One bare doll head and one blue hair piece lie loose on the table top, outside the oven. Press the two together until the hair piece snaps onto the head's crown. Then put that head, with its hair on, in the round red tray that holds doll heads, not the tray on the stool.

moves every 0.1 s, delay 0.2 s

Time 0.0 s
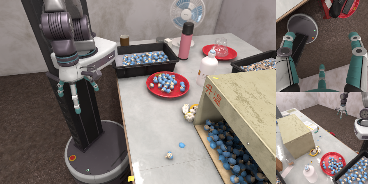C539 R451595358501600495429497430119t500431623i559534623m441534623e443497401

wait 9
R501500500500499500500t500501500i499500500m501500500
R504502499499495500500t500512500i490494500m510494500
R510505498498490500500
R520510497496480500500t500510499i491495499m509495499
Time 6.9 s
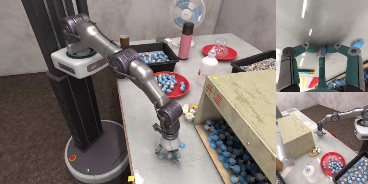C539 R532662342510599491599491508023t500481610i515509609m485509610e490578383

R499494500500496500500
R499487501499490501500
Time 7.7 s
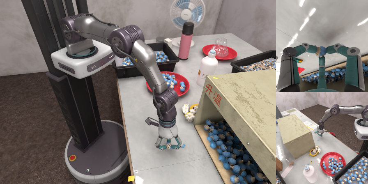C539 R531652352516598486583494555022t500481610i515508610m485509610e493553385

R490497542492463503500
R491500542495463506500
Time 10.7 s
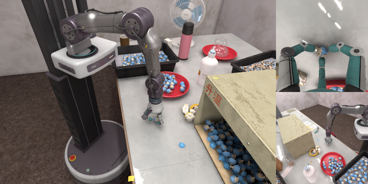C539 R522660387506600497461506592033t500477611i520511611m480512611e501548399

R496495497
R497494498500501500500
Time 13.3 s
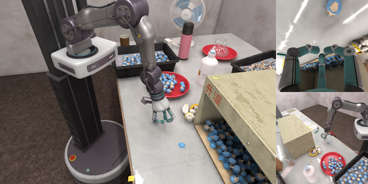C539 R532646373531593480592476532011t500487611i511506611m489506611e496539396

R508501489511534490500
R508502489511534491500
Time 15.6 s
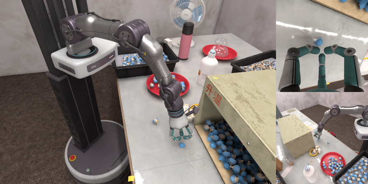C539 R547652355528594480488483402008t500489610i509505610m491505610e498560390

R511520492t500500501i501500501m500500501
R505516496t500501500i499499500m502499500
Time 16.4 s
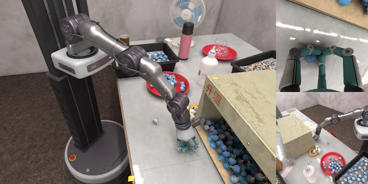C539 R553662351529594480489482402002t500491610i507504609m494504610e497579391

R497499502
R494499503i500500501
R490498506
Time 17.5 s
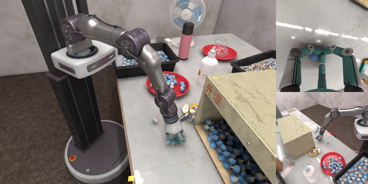C539 R542662359529594480488482402004t500491611i508505611m492504611e498561391

R497489501499494502500
R497488501498484506500
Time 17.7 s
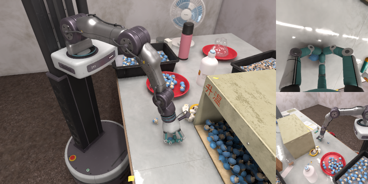C539 R540662360528594480489483402004t500491611i508505611m492504611e498560391

R496490502497474510500t500494500i505503500m495503500
R496492502496467512500t500486502i512507500m488507500
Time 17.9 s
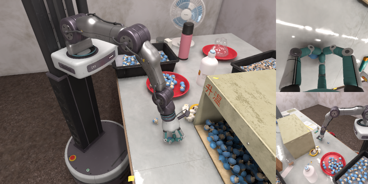C539 R540660360527594481494482402004t500491611i508505611m492504611e498557391

R496494502497465512500t500487501
R496496502498465512500
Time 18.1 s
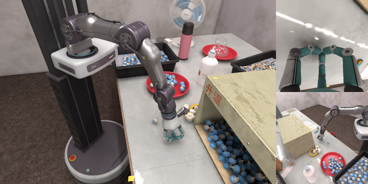C539 R539658361523596484516479403010t500488611i510506611m490506611e498556391

R495497502499465511500t500498499
R495497502499465510500
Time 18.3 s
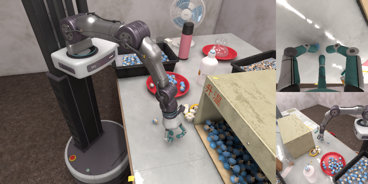C539 R539657361519597487541480411028t500478612i518510611m483510611e498557391

R495497502500465509500
R496498502501465509500
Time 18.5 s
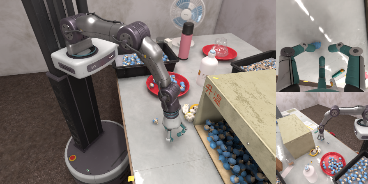C539 R538656362514599490563483424031t500477612i520511611m481511611e498557391

R496498502502465509500
R496498502502468507500
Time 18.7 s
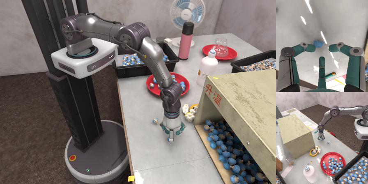C539 R537656362510599493581488442032t500478611i520511611m481511611e498559391

R496498502502472506500
R497499501502480504500
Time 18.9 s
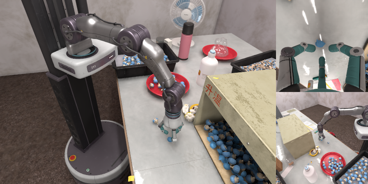C539 R536656363505600497593494464032t500478611i520511611m480511611e498561391

R497499500502487503500
R498499500501494501500
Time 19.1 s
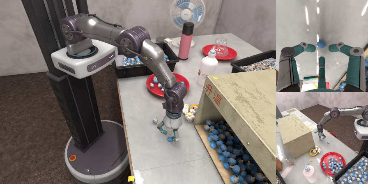C539 R535655363502600499598498481032t500478611i520511611m480511611e498562390

R499499500
hold
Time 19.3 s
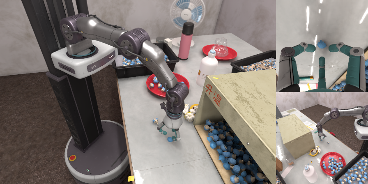C539 R535655363500600500599500489032t500478611i520511611m480511611e498563390

hold
R499503499500498500500
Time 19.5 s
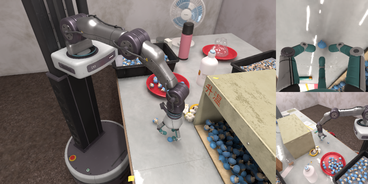C539 R535655363500600500599500489032t500478611i520511611m480511611e498563390

R499507498500495500500
R499513497500494500500
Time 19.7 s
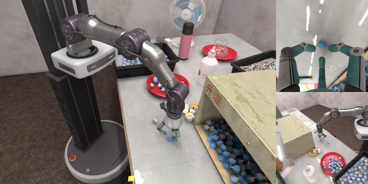C539 R535656363500600500599500490032t500478611i520511611m480511611e498563390

R499516497500495500500
R500515498500497500500
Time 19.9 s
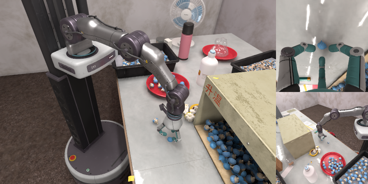C539 R535658363500600500600500494032t500478611i520511611m480511611e498566390

R499512499
R499508500
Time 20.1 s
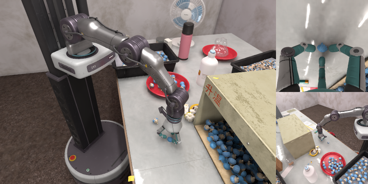C539 R535662362499600500600501497032t500478611i520511611m480511611e497571390

R499505499
hold
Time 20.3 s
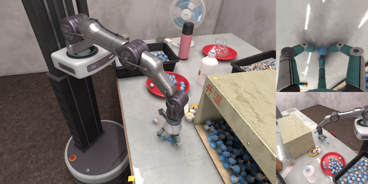C539 R535664362500600500600500497032t500478611i520511611m481511611e497573390

R499502500t500499500
hold
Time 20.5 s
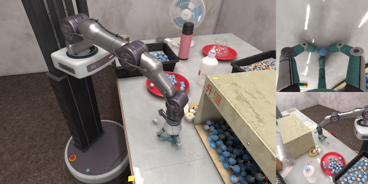C539 R535664362500600500600500497031t500478611i520511611m481511611e497574390

hold
Rt500505501i496498501m504498501
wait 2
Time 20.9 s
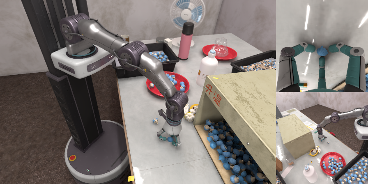C539 R535664362500600500600500497031t500477611i520511610m481511611e497574390

Rt500503500i496498500m504498500
Rt500503500i496498500m504498500
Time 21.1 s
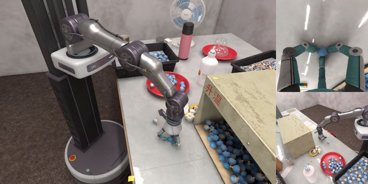C539 R535664362500600500600500497024t500482611i517510611m484509611e497574390

Ri496498500m504498500
Rt500498500i500500501m501500500
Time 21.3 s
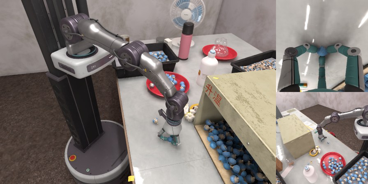C539 R535664362500600500600500497021t500483611i515509611m485508611e497574390

Rt500500499i498499499m502499499
hold
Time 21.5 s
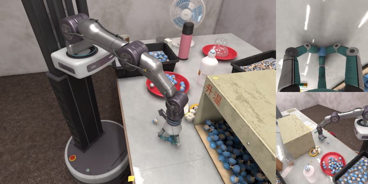C539 R535664362500600500600500497019t500484611i514508611m486508611e497574390

hold
hold
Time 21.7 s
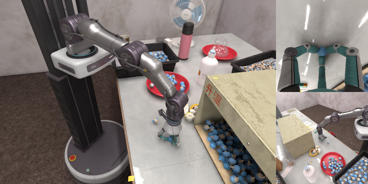C539 R535664362500600500600500497019t500483610i514508610m486508610e497574390

R498498500
R498493500
R498484501499501499500
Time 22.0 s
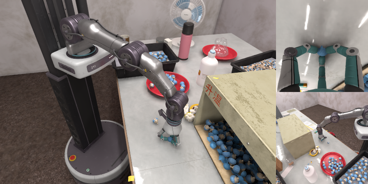C539 R535664362500600500600500497019t500483610i514508610m486508610e497574390

R497477502499505498500
R494475507497514495500
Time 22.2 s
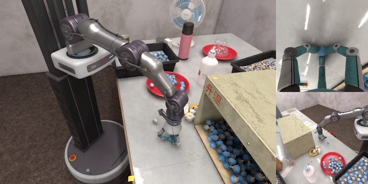C539 R535662362500600500600500497019t500483610i514508611m486508611e498570390

R491478511496523491500t500501500i498499499m503499499
R489483514496529488500
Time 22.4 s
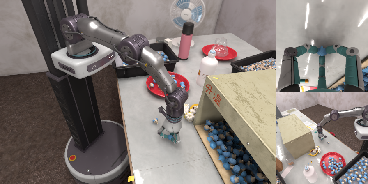C539 R535657363502600499600498492018t500483610i513508610m487508611e498561390

R489489515497530487500
R489494515498530486500
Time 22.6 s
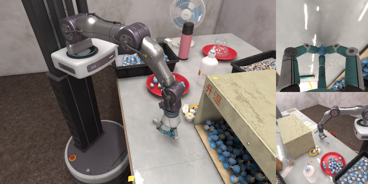C539 R534653365508599494596490474018t500483610i513508610m487507611e497551392

R489496515500530486500
R489497515502530486500
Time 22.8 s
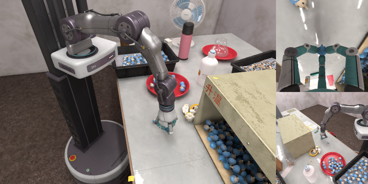C539 R532651368516598489587481455018t500483610i513508610m487507611e497545393

R489497515503530485500
R489498515505530485500
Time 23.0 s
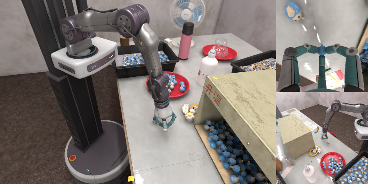C539 R530651371523596485573473438018t500483610i513508610m487507611e497542394

R490499515506530486500
R490500514508530487500
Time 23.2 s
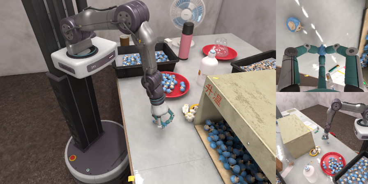C539 R528650374529594481555467423018t500483610i513508610m487507611e497541395

R490501514510529488500
R489502515511529489500
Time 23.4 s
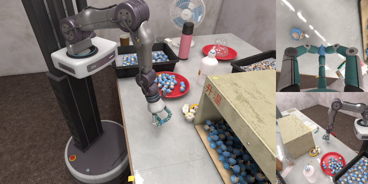C539 R526650377534592479535467412018t500483610i513508610m487507611e497541396

R490503515512529489500
R490504515513530490500
